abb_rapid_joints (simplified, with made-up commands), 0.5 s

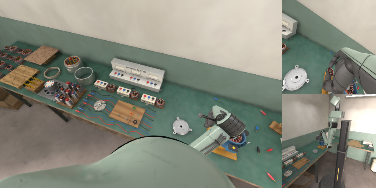R joints 38 9 122 15 -96 -16, 510 -242 241, 2 3 -100, 96 -26 1, 13, tips 22 33 129, 24 77 131, 8 54 76, -13 52 67. Torso joints 753. Base. Head 19 54. Camera 99 24 923, 55 19 -81, 33 -94 0
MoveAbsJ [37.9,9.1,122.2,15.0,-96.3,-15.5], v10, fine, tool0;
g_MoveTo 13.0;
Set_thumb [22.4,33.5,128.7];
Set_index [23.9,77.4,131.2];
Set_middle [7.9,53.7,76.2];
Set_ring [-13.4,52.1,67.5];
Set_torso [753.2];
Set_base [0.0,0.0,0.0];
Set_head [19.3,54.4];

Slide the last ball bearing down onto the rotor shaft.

MoveAbsJ [50.5,21.5,103.7,21.2,-93.2,-26.7], v300, fine, tool0;
g_MoveTo 0.0;
Set_thumb [22.5,37.3,127.4];
Set_index [24.7,71.9,129.1];
Set_middle [8.0,53.8,76.1];
Set_ring [-13.3,51.5,67.4];
Set_base [0.1,0.0,0.0];
Set_head [19.1,54.4];
